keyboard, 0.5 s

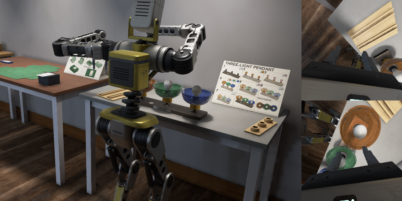R 15 347 1786, 0 100 0, -19 0 98, 65. L -309 402 1907, 0 100 0, 100 0 6, 66. Base. Camera 599, 1 30 95, 100 -5 0

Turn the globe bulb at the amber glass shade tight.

R> d55 r53 s47 q6
